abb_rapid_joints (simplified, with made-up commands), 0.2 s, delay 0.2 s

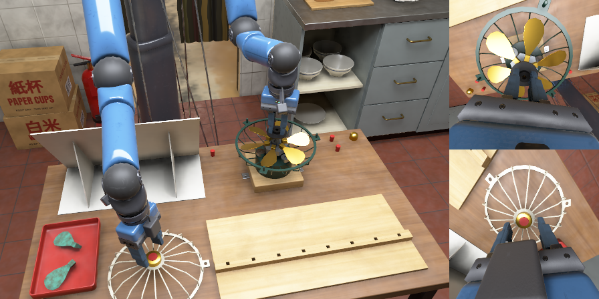R joints 24 36 50 6 -82 -54, 616 -433 91, 12 7 -99, 48 -88 0, 56. L joints -21 24 86 0 -111 149, 539 34 179, 0 0 -100, -79 -61 0, 22. Torso joints 835. Base. Camera 1167 -622 901, -60 45 -67, 61 80 -1
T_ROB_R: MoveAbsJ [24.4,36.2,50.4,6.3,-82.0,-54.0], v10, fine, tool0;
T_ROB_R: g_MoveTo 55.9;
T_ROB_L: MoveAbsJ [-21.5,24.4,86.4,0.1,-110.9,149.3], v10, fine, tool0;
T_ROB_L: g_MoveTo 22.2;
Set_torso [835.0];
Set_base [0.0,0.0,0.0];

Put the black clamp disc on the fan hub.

T_ROB_R: MoveAbsJ [24.5,36.4,50.0,6.3,-81.8,-54.0], v10, fine, tool0;
T_ROB_L: MoveAbsJ [-21.7,24.1,85.0,0.1,-109.2,149.4], v30, fine, tool0;
T_ROB_L: g_MoveTo 0.0;
Set_base [0.2,0.1,0.0];
